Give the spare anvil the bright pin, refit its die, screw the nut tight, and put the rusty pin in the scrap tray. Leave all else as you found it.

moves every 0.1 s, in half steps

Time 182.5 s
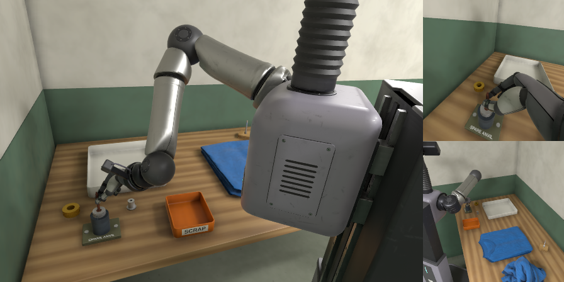C525 R438604383436574478467500594000t513530604i513547606m505536562r492534555e486518416

Rt500504500i501497499
Rt500502499i501496498
Rt501507497i501492497m500500498r500500498
Rt501508497i501491497m500500497
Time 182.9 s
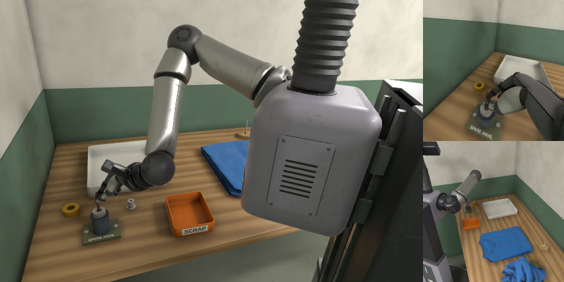C525 R438604383436574478467500594000t513531604i514545605m505536561r492534554e486518416

Rr500500497
R500498498m500500497
Rr500500498
Rm500500497r500500498
hold
Rm500500497r500500498
R500496498
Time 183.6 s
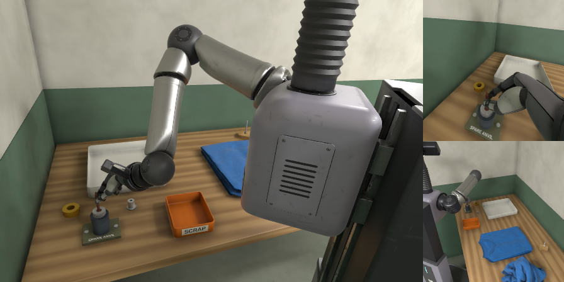C525 R438604383436574478467500594000t513531604i514545605m505537556r492534550e486518416

R500492498m500500498r500501498
R500480498
R500466498m500501498
R504452500
